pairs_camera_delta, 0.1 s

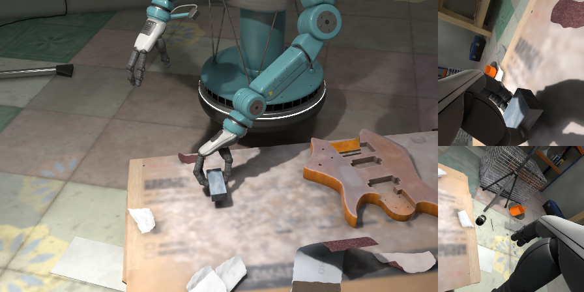R -177 -195 1435, 3 80 60, -62 49 -62, 96, tips 15 -12 123, 21 106 124, 4 106 125. L -8 90 1429, 10 97 21, 99 -13 12, 34, tips 15 -23 124, 22 -71 125, 5 -72 125. Camera 1229, -3 -80 -60

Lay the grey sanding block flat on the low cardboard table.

R: position x=+0 y=+0 z=+0 | L: position x=+52 y=-3 z=+1 rotation rx=-0.5 ry=-3.0 rz=-2.0 grip=-15 thumb thumb_x=+4 thumb_y=-36 thumb_z=-14 index index_x=-2 index_y=+25 index_z=-8 middle middle_x=-1 middle_y=+14 middle_z=-4
